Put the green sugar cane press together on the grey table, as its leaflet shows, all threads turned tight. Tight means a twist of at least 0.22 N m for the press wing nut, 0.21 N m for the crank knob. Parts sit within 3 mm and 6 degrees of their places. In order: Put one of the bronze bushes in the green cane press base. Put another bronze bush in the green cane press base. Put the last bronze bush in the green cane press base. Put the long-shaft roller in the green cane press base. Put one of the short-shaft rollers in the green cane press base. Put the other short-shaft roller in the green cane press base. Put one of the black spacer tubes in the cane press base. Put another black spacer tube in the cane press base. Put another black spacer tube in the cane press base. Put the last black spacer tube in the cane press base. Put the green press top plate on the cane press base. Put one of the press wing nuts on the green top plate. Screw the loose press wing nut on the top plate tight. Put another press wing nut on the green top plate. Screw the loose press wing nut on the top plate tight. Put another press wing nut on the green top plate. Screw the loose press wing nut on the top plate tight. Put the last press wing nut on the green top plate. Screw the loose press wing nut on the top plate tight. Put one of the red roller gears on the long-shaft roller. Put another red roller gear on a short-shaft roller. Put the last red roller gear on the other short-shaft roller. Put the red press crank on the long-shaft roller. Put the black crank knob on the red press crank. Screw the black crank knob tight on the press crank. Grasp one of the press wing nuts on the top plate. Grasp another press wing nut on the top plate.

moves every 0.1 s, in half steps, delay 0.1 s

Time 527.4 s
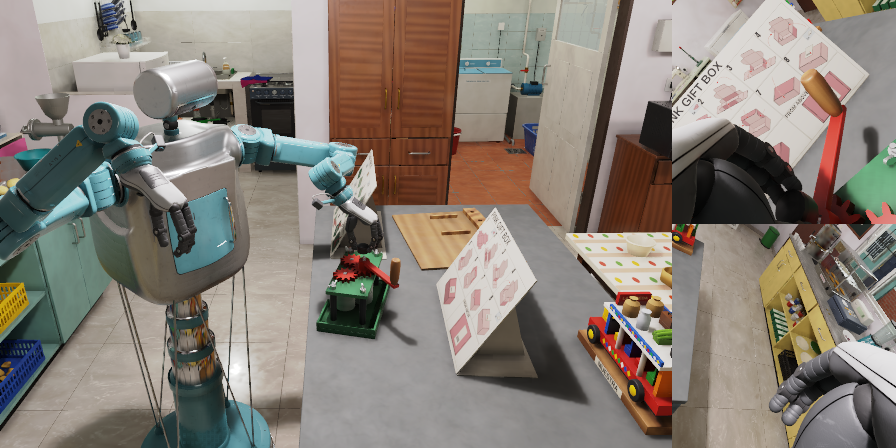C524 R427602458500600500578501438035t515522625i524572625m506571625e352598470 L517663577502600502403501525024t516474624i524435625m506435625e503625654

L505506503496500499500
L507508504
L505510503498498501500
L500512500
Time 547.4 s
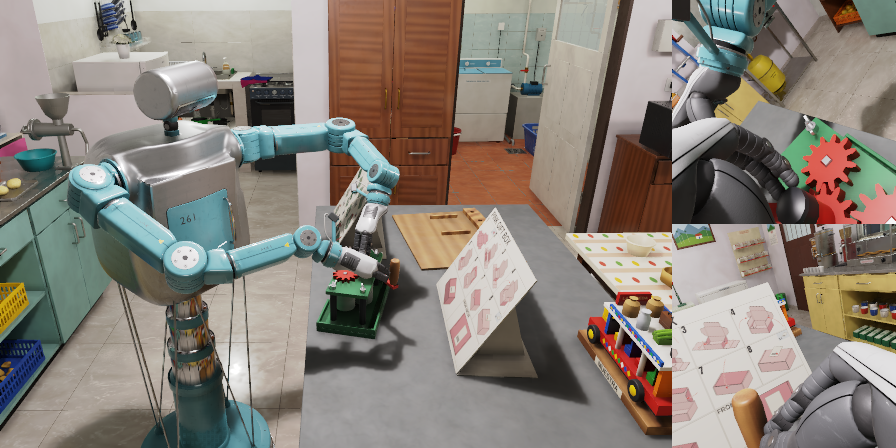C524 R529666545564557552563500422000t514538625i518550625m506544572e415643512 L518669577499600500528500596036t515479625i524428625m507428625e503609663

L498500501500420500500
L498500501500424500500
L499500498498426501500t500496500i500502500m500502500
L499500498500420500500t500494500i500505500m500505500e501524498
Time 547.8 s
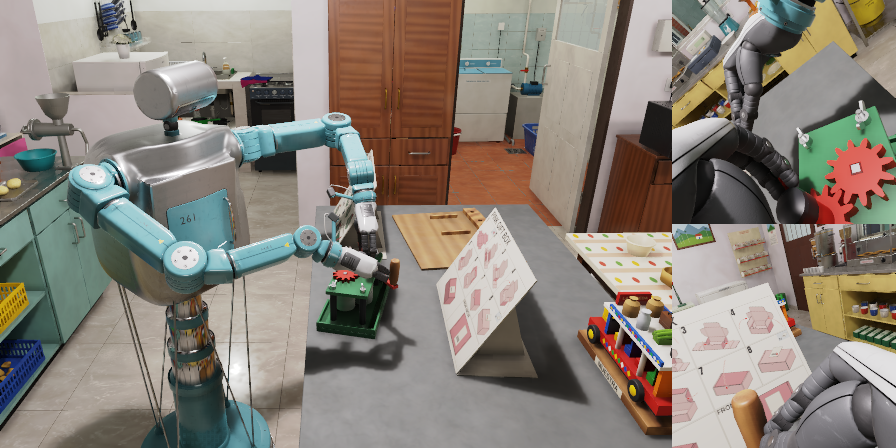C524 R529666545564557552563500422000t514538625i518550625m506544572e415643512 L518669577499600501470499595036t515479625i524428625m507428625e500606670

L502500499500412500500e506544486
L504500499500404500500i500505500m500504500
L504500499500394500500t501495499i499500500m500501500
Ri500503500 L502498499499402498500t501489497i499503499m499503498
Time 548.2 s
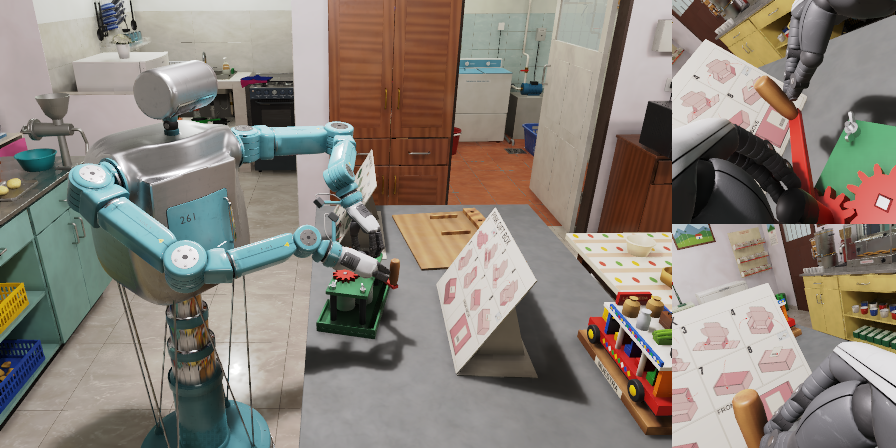C524 R529666545564557552563500422000t514538625i518550625m506544572e415643512 L518669577499600500417499556027t514475625i524433625m507433625e501612666

L500498500499444498500t502485496i499504499m499505498
Lt503487496m500504498
Lt503487497i499505499m500505499
Lt503488497m500504499
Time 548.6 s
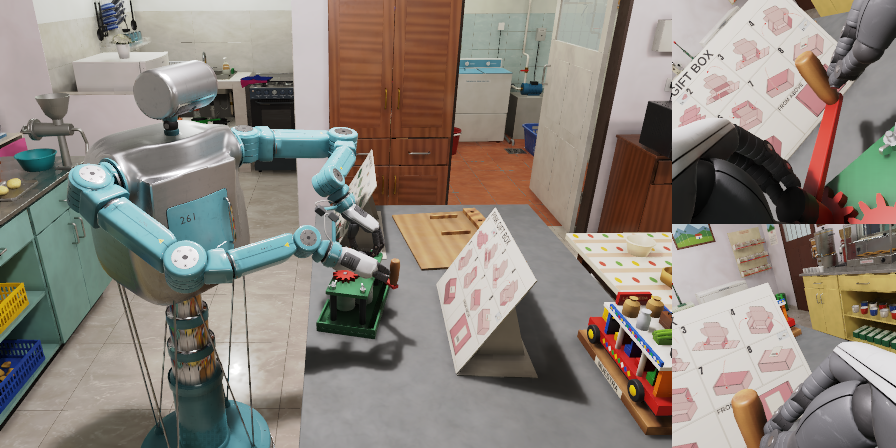C524 R529666545564557552563500422000t514538625i518550625m506544572e415643512 L518669577499600499403500525024t514472624i524433625m506434624e504615657

hold
Lm500503499
Lt502489498i500504499
Lt502490498m500502499
Lt502491498
Li499503499
Ri500502500 L503498497t502493499m500501500
Li499502500
Li500502500
hold
Lt502494499i500501500
Lt502495499m500499500
Lt502496499
Lt502497499i500500499
hold
Lt502495499i500501500m500501500
Lt502491498i500503500m500503499
Lt502487497i499505500m500504499
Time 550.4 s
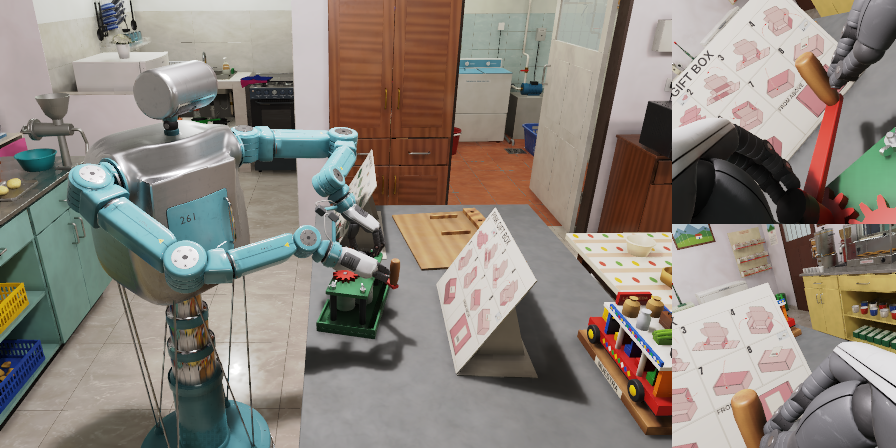C524 R529666545564557552563500422000t514538625i518550625m506544572e415643512 L518669577500600499403500525026t513474625i524433625m506433625e504614657

Lt503486497i499505499m500504499
Lt503488497i499503499
Lt503490498m500502499
Lt502492498i500502499m500501499
Lt502493499
Li500502500m500501500
L503498497500508500500t502491498
L503498497500548500500m500502500
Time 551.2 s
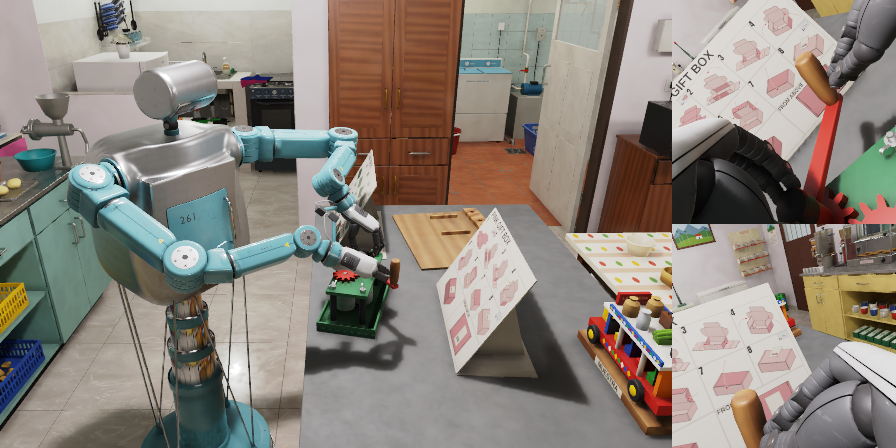C524 R529666545564557552563500422000t514538625i518550625m506544572e415643512 L518669577500600499403500525025t513473625i524433625m506434625e504614657

L501500498501592502500t502492498i500502499
L502498499500604500500t502493498m500501499
L502500499498598501500t501495499i500501500m500501500e482482547
L501500498498590501500t500494499i500503500
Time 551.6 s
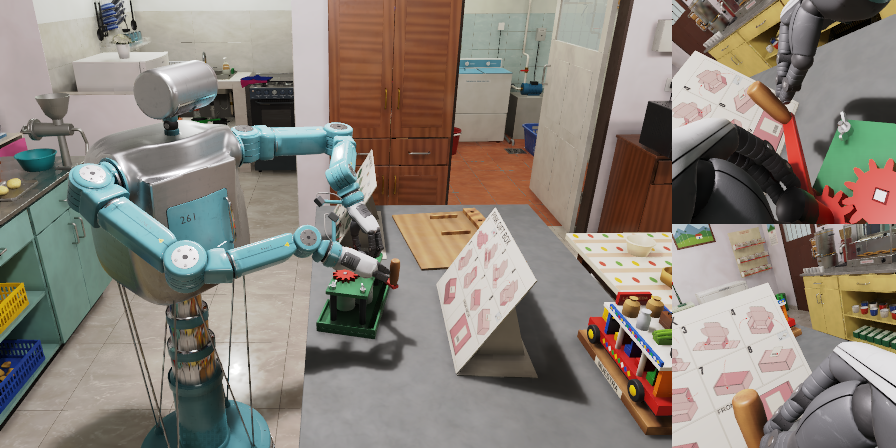C524 R529666545564557552563500422000t514538625i518550625m506544572e415643512 L518669577499600501436499577025t515473624i524432625m506434625e501613668

L499498498498584501500t500491498i499504499m500503499
L499498498498580501500t500489498i499505499
L499498498498580499500t500491498i499504499
L499498498499584498500t500492498i500503499m500502499
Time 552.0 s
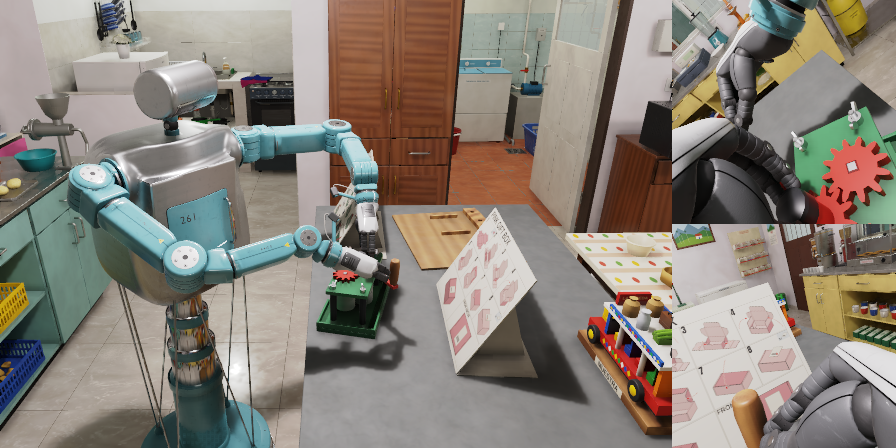C524 R529666545564557552563500422000t514538625i518550625m506544572e415643512 L518669577499600500492500600024t515473624i523433625m506434625e500611670

L499498498500588500500t500494498m500501499e519506449
L499498498500598500500i500503499
L498498501500612500500
L498498501500618500500t499490498i499505499m500503499e522506392
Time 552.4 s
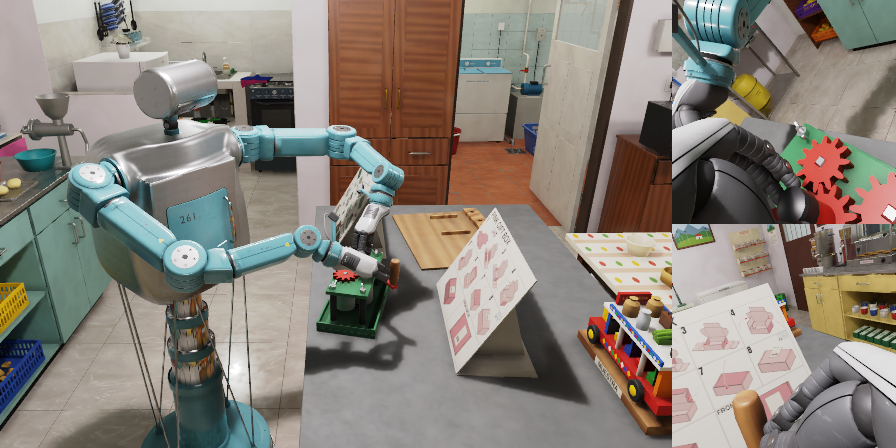C524 R529666545564557552563500422000t514538625i518550625m506544572e415642512 L518669577500600499557501582025t515473624i524432625m506433625e503613660

L498498501500620500500t500487497i499507499m500505499
L498498501501620498500t500486496i499508498m500506498
L496498501501620498500t500488497i499507498e498492387
L499498502501620498500t500495499i500503499m500502499
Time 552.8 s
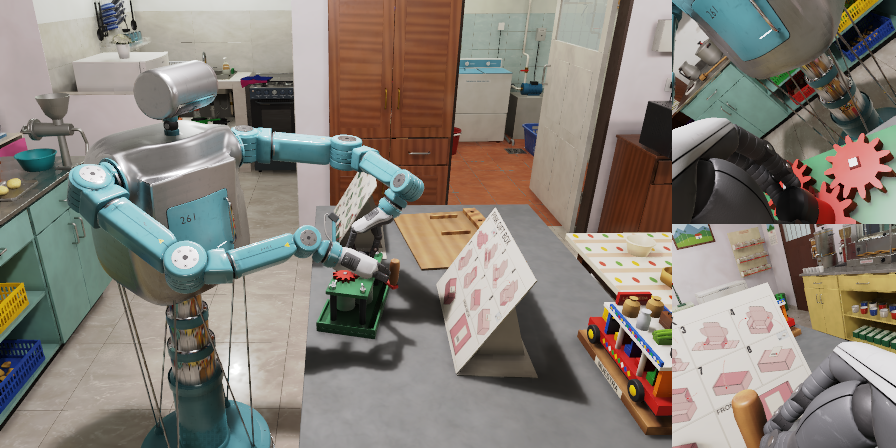C524 R529666545564557552563500422000t514538625i518550625m506544572e415643512 L518669577499600498600501509024t515472624i524433625m506434625e507615637

L499498502501618498500t500501500i500499500m500499500e488478418
L501496502504550499500i500498500m500498500
L501498504504456499500t500501500i500497500m500497500
L501500504502400499500t500501500i500497500m500497500
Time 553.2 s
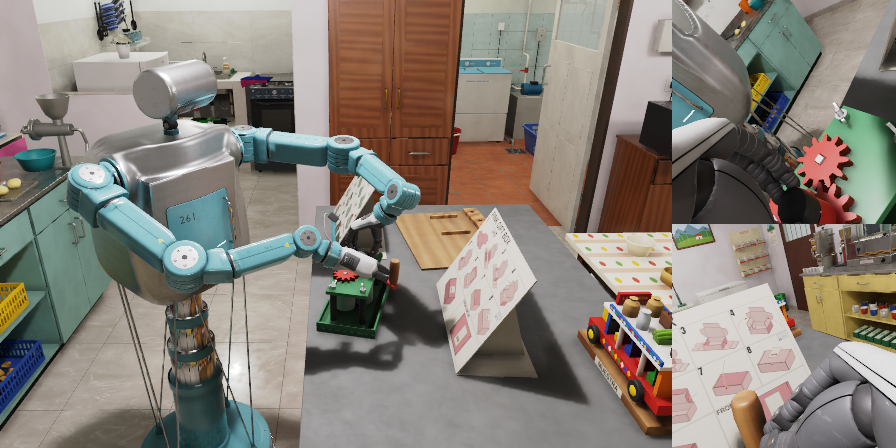C524 R529666544564557552563500422000t514538625i518550625m506544572e415642512 L518669576499600499591501458028t514474624i524431625m506432625e505612622

L501500504502384499500t500503500i500496500m500496500e512506594
L501500502502380501500i500499500m500498500
L498498501502380501500t500503499
L498498501501380502500t501502500m500499501e487492618
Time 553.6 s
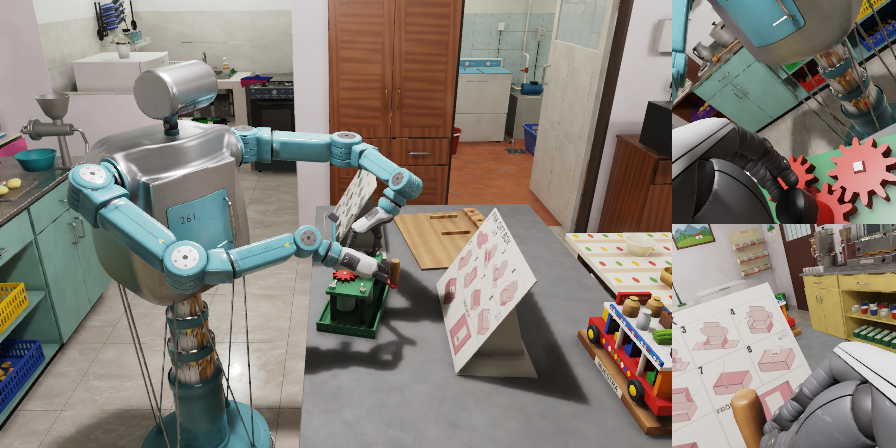C524 R529666545564557552563500422000t514538625i518550625m506544572e415643512 L518669577500600500591500541033t514477624i524428625m506429625e507614640

L501500502500380500500
L501500502500390500500
L498500501498404501500i500499500
L498498499498414501500e482482548
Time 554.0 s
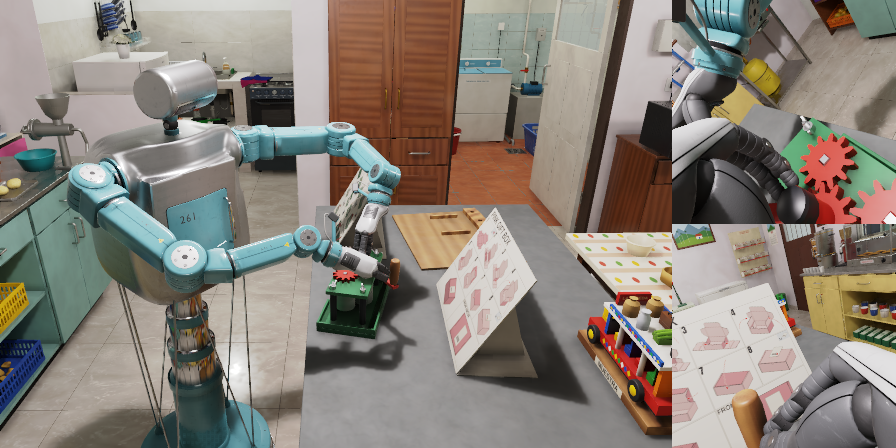C524 R529666545564557552563500422000t514538625i518550625m506544572e415643512 L519669577500600501531499595035t515478624i524428625m506428626e503612662

L498498501498420501500
L498500501499422502500
L498502501501422502500t500498500i500501500m500502500
L500500500502418499500t500495500i500504500m500506500e501526496
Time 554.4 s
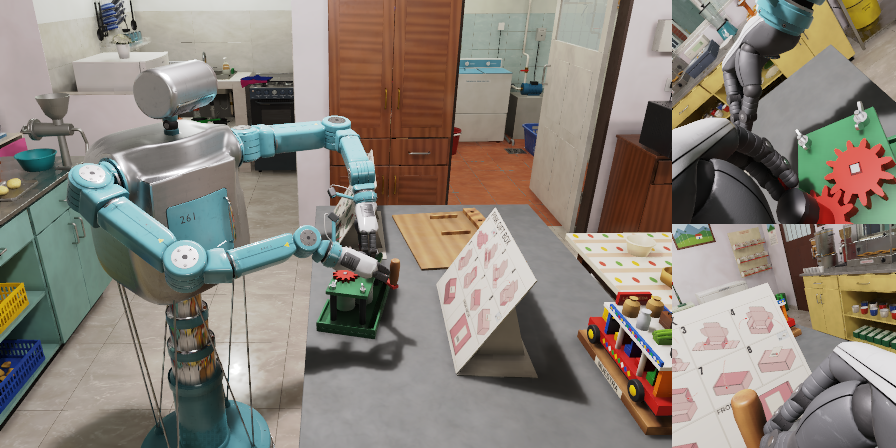C524 R529666545564557552563500422000t514538625i518550625m506544572e415642512 L518669577499600500472500596036t515478624i524427625m506428626e500609670

L501498498500410500500t500495500
L504500499498402501500t500496500i500504500
L504498499499392498500t500499499i499500500
L502498499499420498500t501491498i499503499m500505498
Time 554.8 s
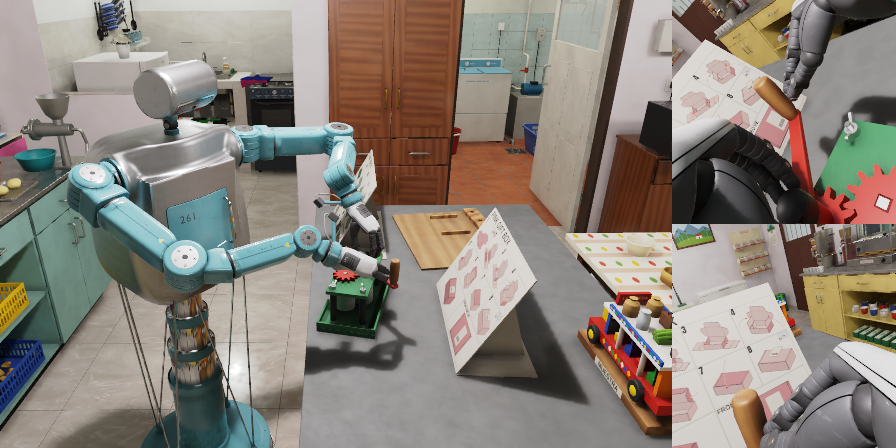C524 R529666545564557552563500422000t514538625i518550625m506544572e415643512 L518669577499600500417499556028t515475625i524432625m506433626e501613667

L501500498500508500500t502484496i499506499m500508497
L502500499500580500500t502479494i499508498m500509496
L500498500500600500500e480482555
L500500500500596500500t501482495
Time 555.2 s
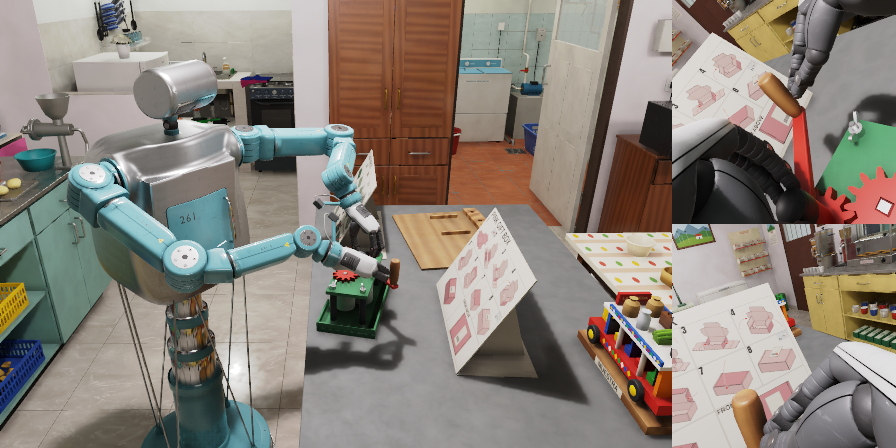C524 R529665545564557552563500422000t514538625i518550625m506544572e415643512 L518669577499600500426499567023t516472624i523433625m506435625e502614666

L501500498498590501500t500484496
L501498498498582501500t500485496m500508498
L502498499498580499500t500485496i500506499
L502498499498582499500t500486496m500507498
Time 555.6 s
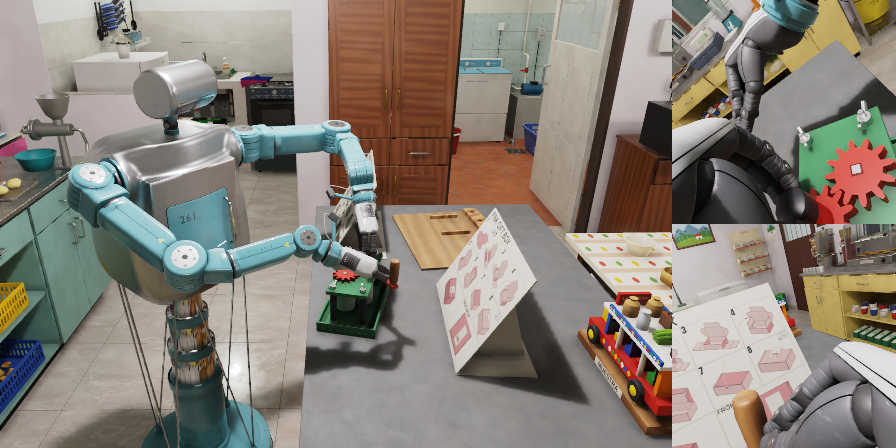C524 R529666545564557552563500422000t514538625i518550625m506544572e415643512 L518669577499600500482499598024t515472624i523433625m507435625e500612671

L499498498498586501500t500488497i500505499m499506498e515498465
L499498498500590500500t500490497i499504499m499505498
L500498500499602498500t500491498
L498500501499612498500t499492498i499503499
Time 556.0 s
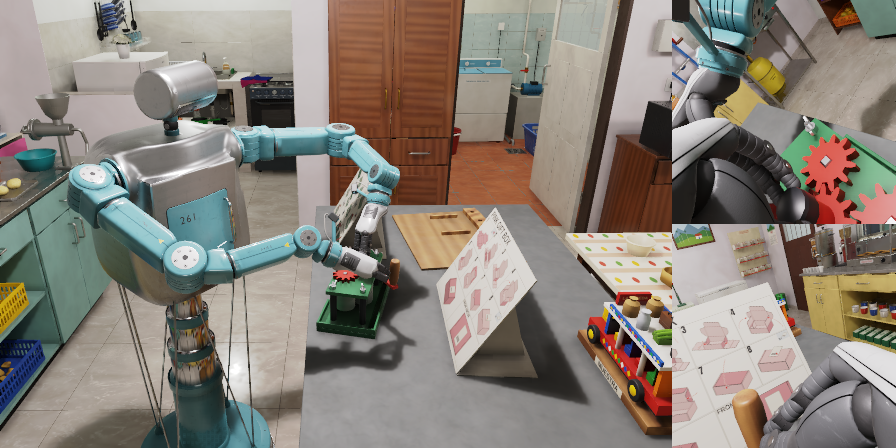C524 R529666545564557552563500422000t514538625i518550625m506544572e415643512 L518669577499600500545500589024t516472624i524433625m506435625e503613663

L498500501500618500500e519506389
L498500501500620500500i500504499
L500498500499620498500t499490497
L498498501501620498500t499492498m500504498e494492394
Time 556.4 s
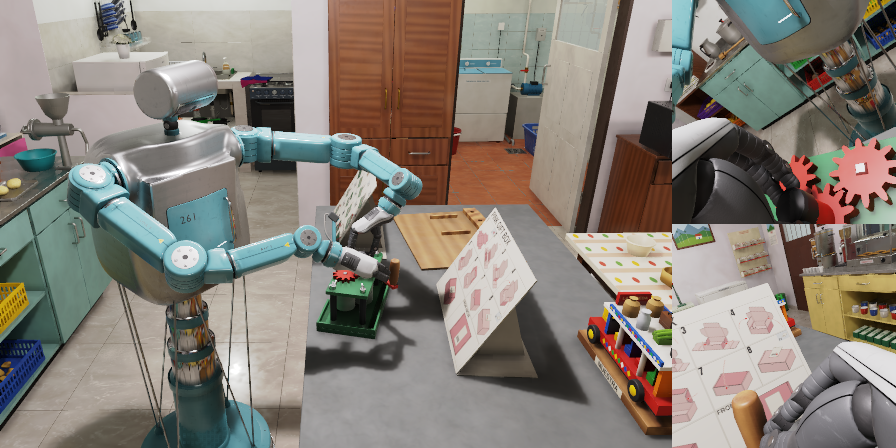C524 R529666545564557552563500422000t514538625i518550625m506544572e415643512 L518669577499600498597502523024t515473624i523433625m506435625e507615641

L498498501501618498500t500497500i500501500m500501500e490480405
L501498502501602498500t500501500i500499500m500499500
L501498502501522498500t500501500i500498500m500498500
L501500502503434497500t500501500i500497500m500498500e507502540
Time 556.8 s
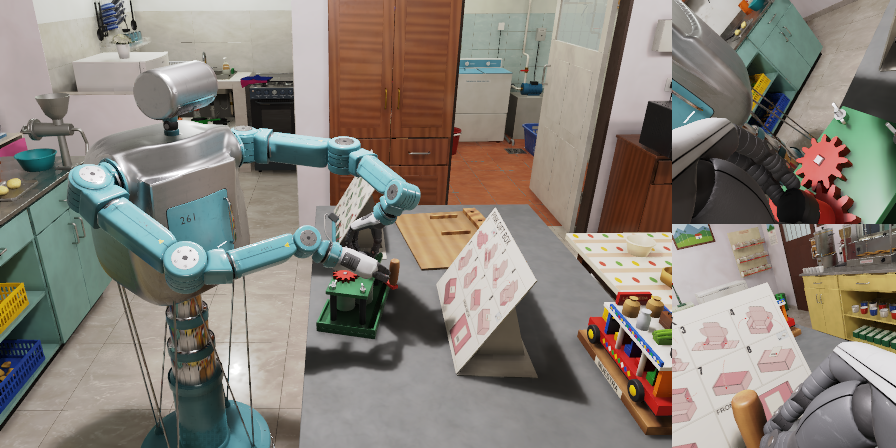C524 R529666545564557552563500422000t514538625i518550625m506544572e415643512 L518669577498600499587501451027t515475625i524432625m506434625e505613622

L503500503502390499500t500502500i499497500m500497500
L501500502500382500500t500503500m500497500e509504601
L500502500500380500500i499500500
L500500500501380502500i500501500m500498500e493496618
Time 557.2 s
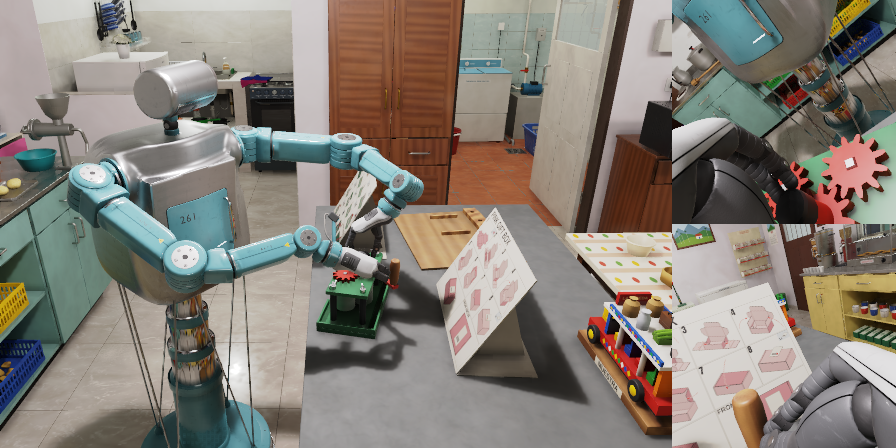C524 R529666545564557552563500422000t514538625i518550625m506544572e415643512 L518669577500600500597500526033t515477624i523429625m506431625e507614636

L500500500501380502500i501500500m500498500
L500500500501382502500
L500498500498394501500i501498501
L498498501498408501500e477482568
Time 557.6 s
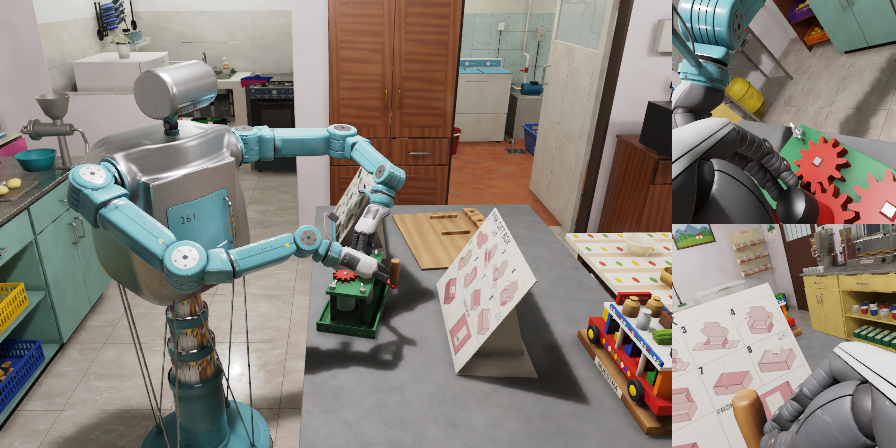C524 R529666545564557552563500422000t514538625i518550625m506544572e415643512 L518669577499600501543499590035t515478624i524429625m506428625e504613659

L498500501498416501500i500499500m501499500
L500500500498420501500
L498500499500422500500
L498500499501422502500t500496500i500503500m500504500e497508505
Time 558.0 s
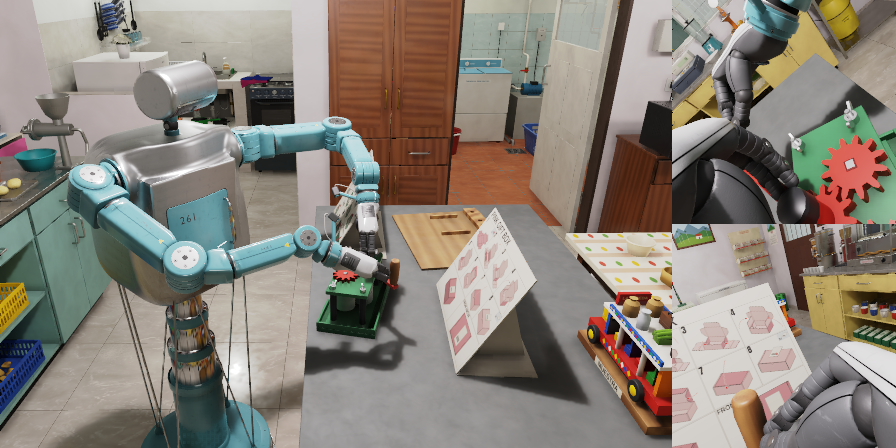C524 R529666545564557552563500422000t514538625i518550625m506544572e415643512 L518669577499600500482500598036t515478624i524428625m507428625e500609670

L500500500500414500500t500494500i500504500m500505500e502530491
L504500499500408500500i500504500m500505500e508544475
L504500499500398500500t500499500i500502500m500501500
L502500499500388500500t501494499i500502500m500502499
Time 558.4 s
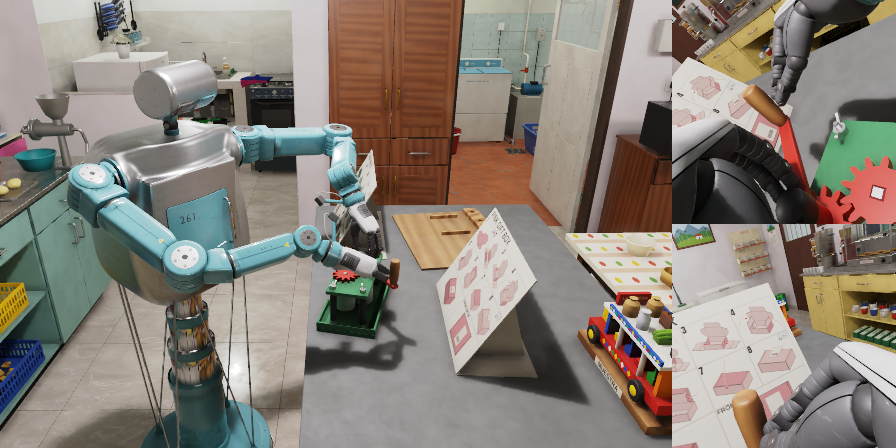C524 R529666545564557552563500422000t514538625i518550625m506544572e415643512 L518669577498600500426499568028t515475625i524432625m507432625e500615668

L501498498499414498500t501487497i499505499m499506498
L501498498501460498500t502480494i499508498m499508497
Lt503482494i499506498
L504498499500498500500t503483495i499507498m500507498
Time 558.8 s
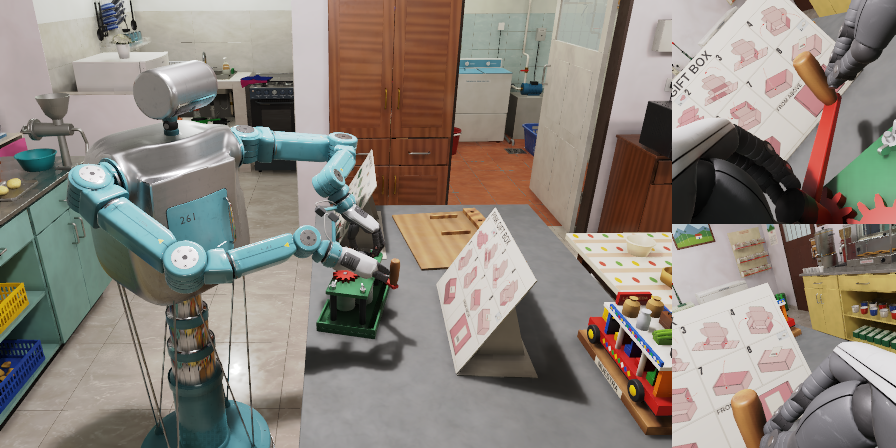C524 R529666545564557552563500422000t514538625i518550625m506544572e415643512 L518669577499600499403499525023t514472624i524434625m506434624e504619657

Lt503485496i499506499m500506498
hold
Lt503486497i499505499m500505499
Lt503487497m500504499
Ri500503500 Lt502489497i500504499
Lt502490498i500503499m500502499
Lt502492498i500502499
L502498499t502493499i500501500m500501500
hold
Lt502492498m500502499
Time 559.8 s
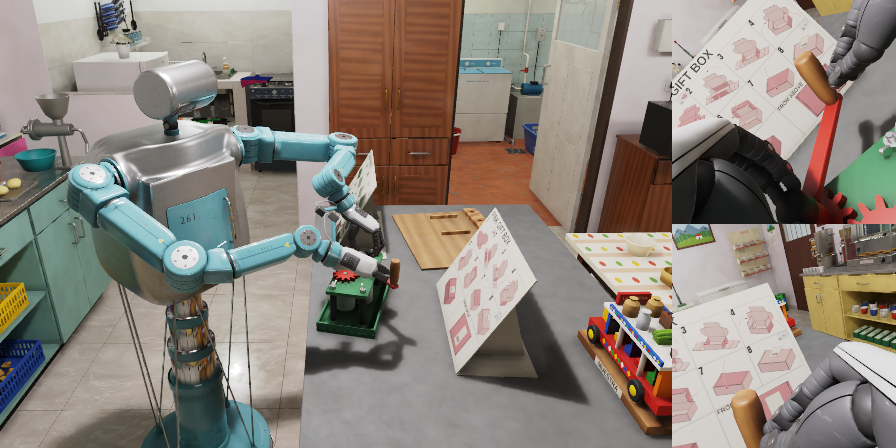C524 R529666545564557552563500422000t514538625i518550625m506544572e415643512 L518669577499600499403500524025t514473624i524433625m506434625e504619657

Lt502493498
Lm500502499
Lt501494499
Ri500502500 Lt501491498i499503499
Lt502490498m500503499
hold
Lt502489498
hold
Lt502490498
Lt501491498
Lt501492498m500502499
hold
Lt501493498i500502499
hold
L502498499500508500500t501491498
L502498499500548500500t502488497i499504499m500503499
L501498498500592500500t502485497i499505499m500505499
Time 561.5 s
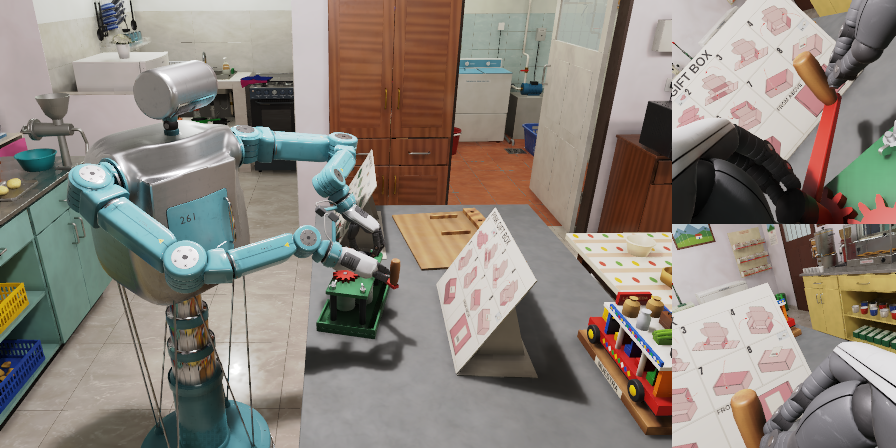C524 R529666545564557552563500422000t514538625i518550625m506544572e415643512 L518669577499600499404499526025t514474624i524434625m506435625e504618657

L502498499500604500500t502485496
L502498499498598501500i499506499m500505498e482476548
L501498498498592501500t500488497i499506499m500504498
L499498498498586499500t499490498i499505499
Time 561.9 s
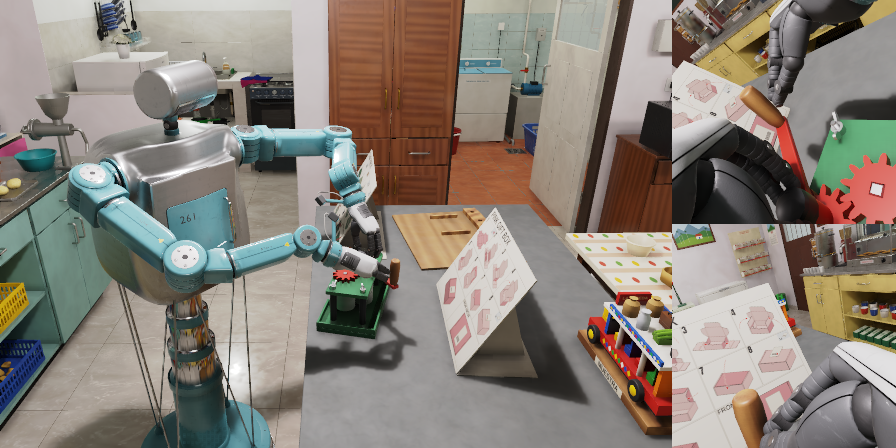C524 R529665545564557552563500422000t514538625i518550625m506544572e415643512 L518669577499600501442499582023t516472624i523433625m506435625e500615670

L499498498496582501500t499491498m500503499
L501498498498584501500i500504499
L499498498498588499500t500492498
L500498500499592498500t499493498i500503499m501502499e521506447
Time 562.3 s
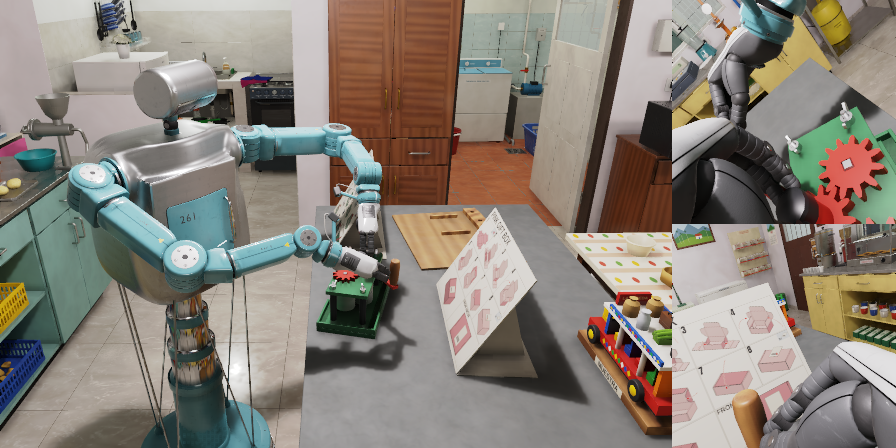C524 R529666545564557552563500422000t514538625i518550625m506544572e415642512 L518669577499600500501500600024t515473624i523433625m506434625e500615669

L500500500500602500500
L499498498500614500500
L498498499500618500500t499492498i499504499m500504498e520504391
L498498501499620498500t499490498i499505499m500505498
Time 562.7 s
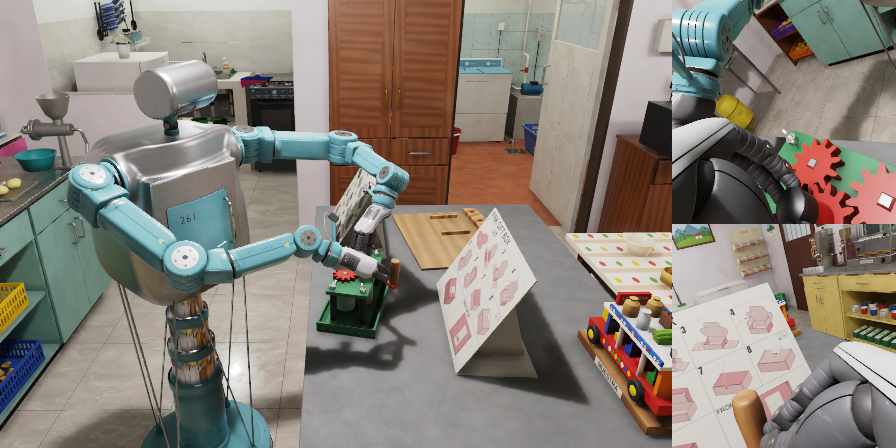C524 R529666545564557552563500422000t514538625i518550625m506544572e415643512 L518669577499600500569501572025t515473624i524433625m507434625e505617654

L498498501499620498500t500489497
L498498501499620498500t500491498m500504499e495488393
L499498502501620498500t500497500i500502500m500501500e491470407
L501498502501608498500t500501500i500499500m500499500e490466426
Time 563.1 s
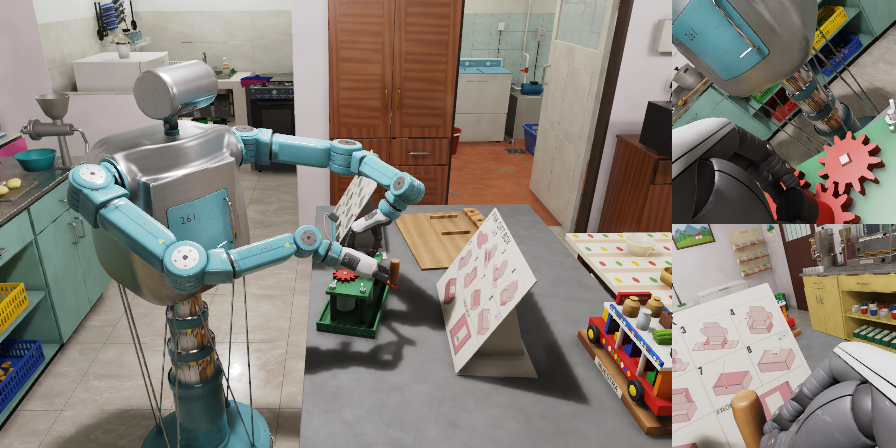C524 R529666545564557552563500422000t514538625i518550625m506544572e415643512 L518669577499600498600501492024t515472624i523433625m507434625e506617630

L501498502503530497500t499501500i500498500m500498500
L501500502502440499500t499501500i500498500m500498500
L501500504502392499500t500502500i500497500m500497500
L503500503502382499500t500503500i500497500m500497500e510504597
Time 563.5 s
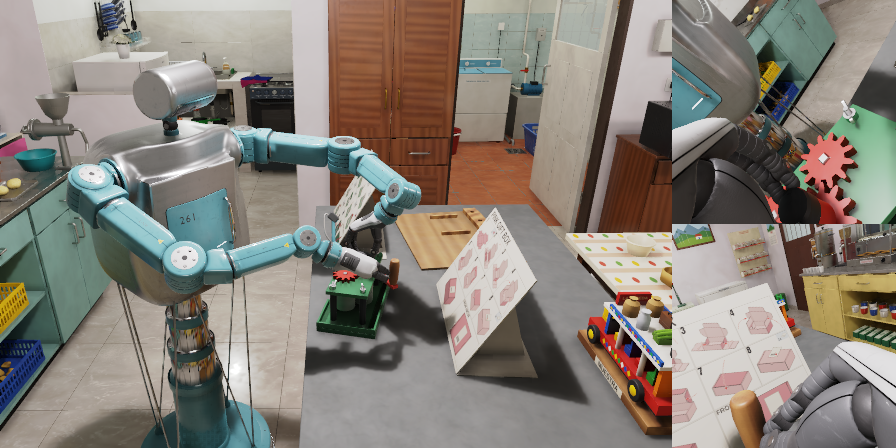C524 R529666544564557552563500422000t514538625i518550625m506544572e415643512 L518669577499600499595500470029t514475625i524431625m507432625e506613625

L500500500500380500500t500503499i500499500
L500500500500380500500m500498500e494496620
L500500500501380502500
L500500500499382502500i500499500
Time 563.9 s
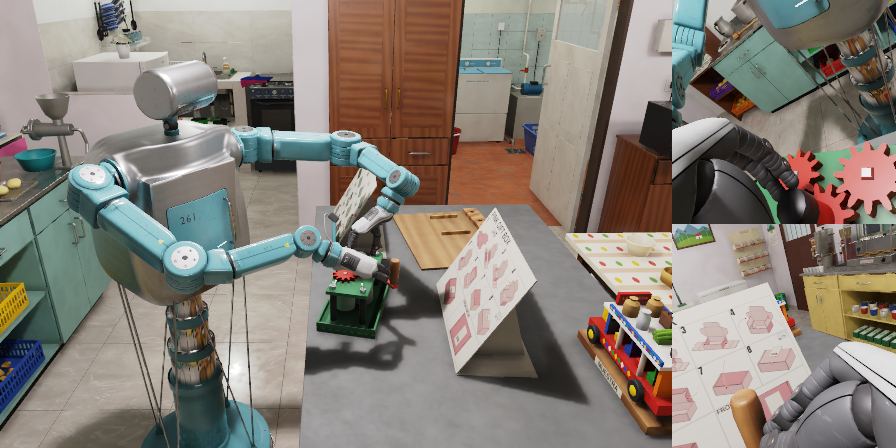C524 R529666545564557552563500422000t514538625i518550625m506544572e415643512 L518669577500600500584499554034t515478624i524429625m507429625e506614648

L500500500498394501500m500499500e476486587
L498500501498406501500
L498500501498414501500
L500500500498420501500
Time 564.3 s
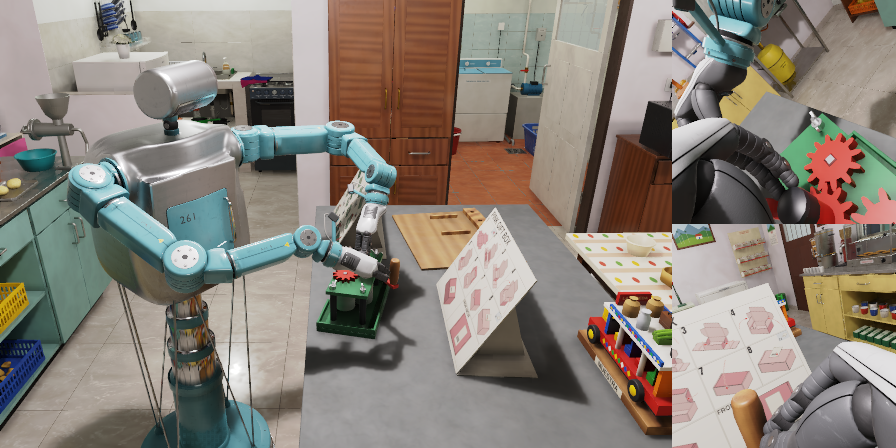C524 R529665545564557552563500422000t514538625i518550625m506544572e415642512 L518669577500600501520500598035t514478624i524428625m507428625e502611666

L500500500500422500500
L498500499500422500500t501498500i500502500m500503500
L499500498500416500500t501496500i500504500m500505500e501522498
L502498499500408500500
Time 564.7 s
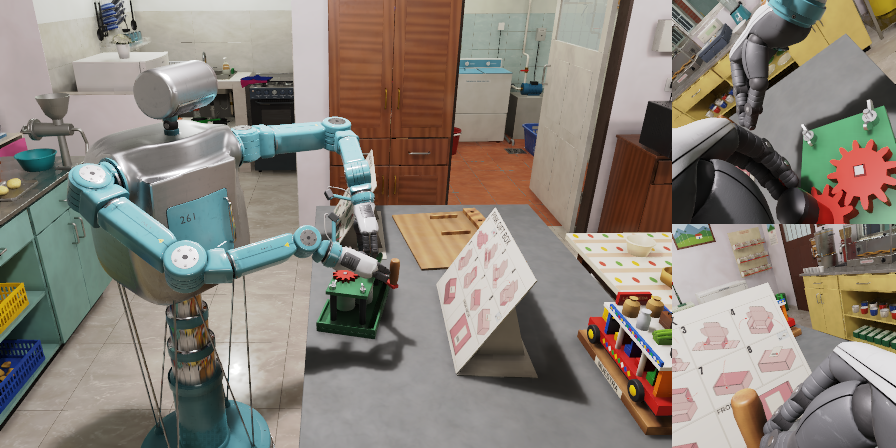C524 R529666545564557552563500422000t514538625i518550625m506544572e415643512 L518669577500600500463499593035t515478624i524428625m507428625e500610671

L502498499500398500500t500497500i500504500m500504500
L502498499500390500500t500497500
L502500499499436498500t500502500i500499500m499500500
L502500499499528498500t501494499i500502499m499503499
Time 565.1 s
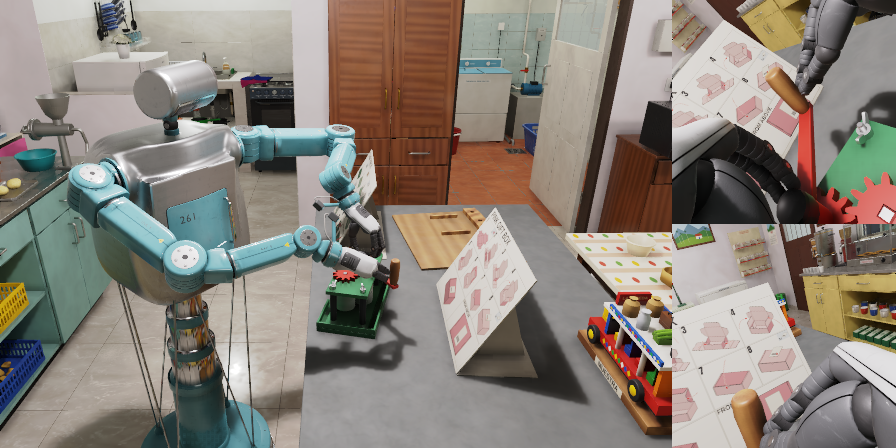C524 R529666545564557552563500422000t514538625i518550625m506544572e415643512 L518669577499600500410499543028t515475624i524432625m507433625e503615661

L501500502500588500500t502486497i499506499m499507498
L501500502500598500500t502482496i499508498m500509497e480482555
L499500498498594501500t500482495i499509498m500509497
L499500498498590501500t499484495
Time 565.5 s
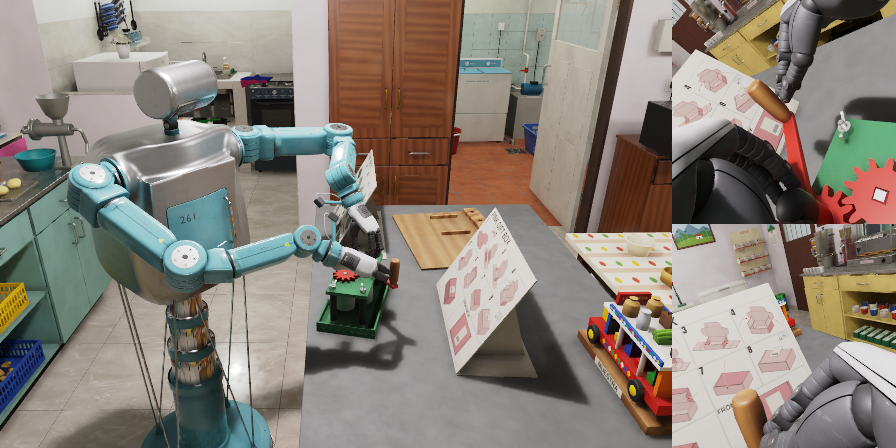C524 R529665545564557552563500422000t514538625i518550625m506544572e415643512 L518669577499600500435499576024t517473624i524433625m506434625e500613669

L500498500498584501500t498486496m500508497
L502498499498582501500t498487496i499507498m500507497
L501498498498586501500i499506498
L499498498499588498500t498488497e517500458
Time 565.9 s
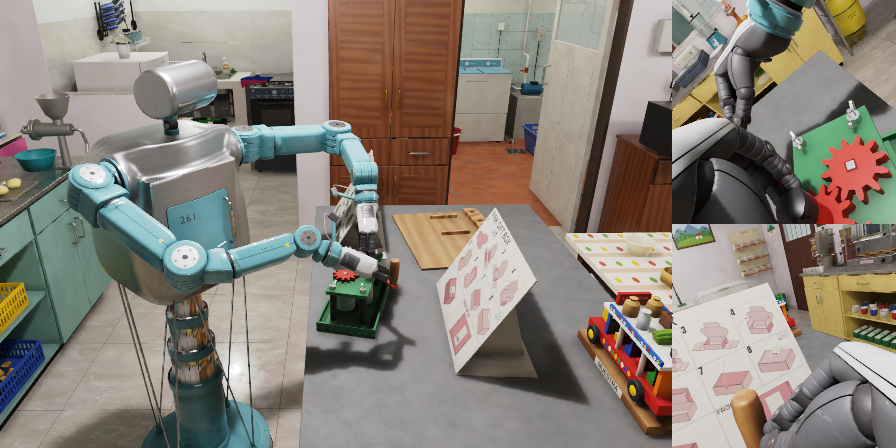C524 R529666545564557552563500422000t514538625i518550625m506544572e415643512 L518669577499600500493500600023t517472624i524434625m506434625e500612670

L500498500499594498500t497488497m500506498
L500498500500606500500
L500498500500614500500
L500498500500618500500e516506386
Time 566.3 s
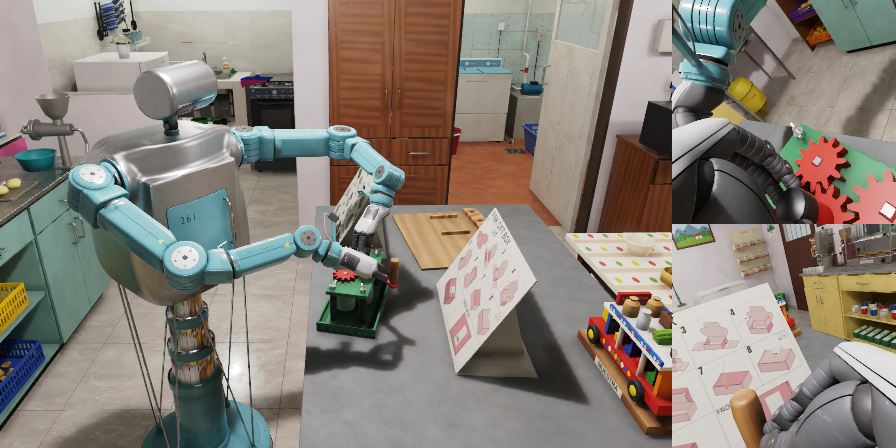C524 R529666545564557552563500422000t514538625i518550625m506544572e415643512 L518669577499600500559500580024t517473624i524434625m506434625e504614657

L498498501500620500500
L498498501499620498500t497489497
L500498500499620498500t498493498i499503499m500504498e494490394
L500498500501620498500t500499500i500501500m500501500e489474408
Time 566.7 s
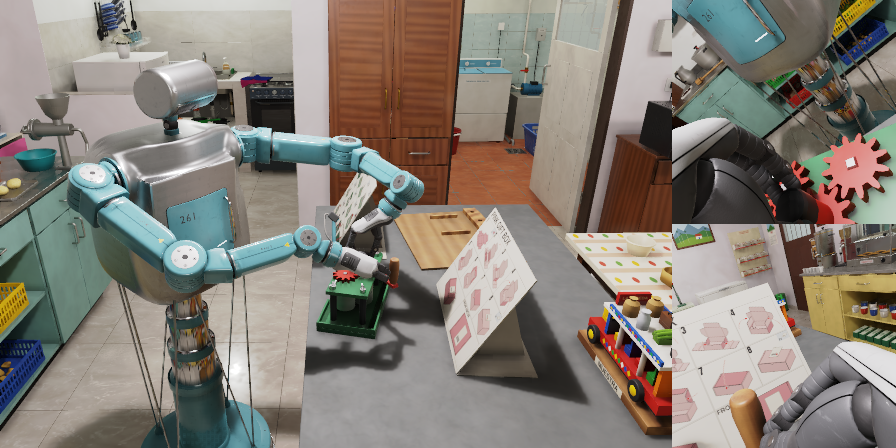C524 R529666545564557552563500422000t514538625i518550625m506544572e415642512 L518669577499600499600501506024t517473624i524434624m506434625e506616634

L500498500501582498500t500501500i500499500m500499500
L500498500501492498500t500501500i500498500m500498500
L501500502501418498500t499501500i500498500m500497500
L501500504502388499500t499502500i500497500m500497500
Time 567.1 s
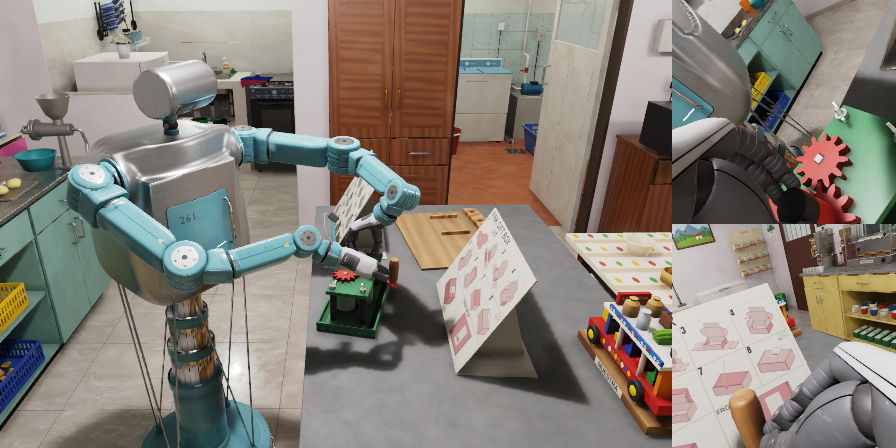C524 R529666545564557552563500422000t514538625i518550625m506544572e415643512 L518669577499600499592500460027t517475624i524432625m506433625e505613623

Ri500503500 L501500502502382501500t500502500i500497500m500497500e507502602
L500500500501380502500t500502500i500498500m500497500
L500500500500380500500t499502500
L501500502500382500500i500499500e482490615
